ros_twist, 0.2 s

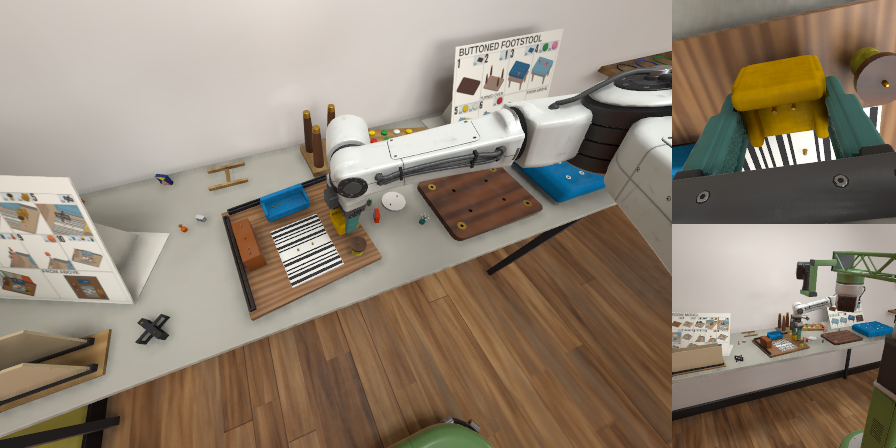R 811 38 75, 0 0 -100, -99 -11 0, 59. Base. Head -20 57. Camera 508 171 559, 51 -18 -84, -34 -94 0

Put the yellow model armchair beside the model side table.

twist: {linear: {x: 0.000, y: 0.000, z: -0.030}, angular: {x: 0.00, y: 0.00, z: 0.00}}
gripper: {position: 0.049}
cmd_vel: {linear: {x: 0.000, y: 0.000}, angular: {z: 0.00}}
head: {pan: 0.00, tilt: 0.00}
